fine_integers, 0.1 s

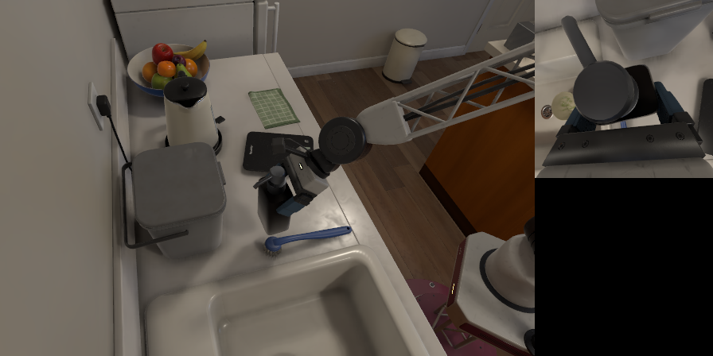R 712 358 181, 49 47 -73, 69 -72 0, 82. Camera 545 780 790, 27 -57 -78, -88 -48 5
71244,35823,18145,-24986,-10040,-9772,8221

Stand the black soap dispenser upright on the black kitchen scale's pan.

73800,30661,17835,-25347,-9438,-9983,7400
